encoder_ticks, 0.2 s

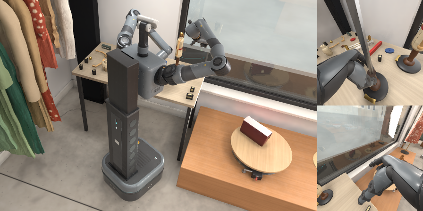R joints 120 87 -81 123 -94 82 -67, 483 -115 473, 33 38 -87, 77 -64 1, 67, tips 17 -10 123, 29 103 124, 6 44 75, -13 40 67. L joints 98 60 -110 123 -119 86 3, 458 187 139, 42 -12 -90, -8 -99 9, 13, tips 17 -24 123, 25 -61 125, 6 -45 64, -14 -43 57. Torso joints 648. Base. Camera -967 -1007 1428, 57 47 -68, 69 -72 8
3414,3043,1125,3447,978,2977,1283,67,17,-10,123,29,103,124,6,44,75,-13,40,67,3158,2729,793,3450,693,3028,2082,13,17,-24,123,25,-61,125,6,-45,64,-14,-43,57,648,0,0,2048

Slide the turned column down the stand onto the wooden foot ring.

3414,3042,1125,3447,978,2977,1283,67,17,-10,123,29,103,124,6,44,75,-13,40,67,3149,2725,790,3445,684,3023,2087,0,19,-35,121,24,-49,121,6,-45,64,-13,-43,56,648,0,0,2048
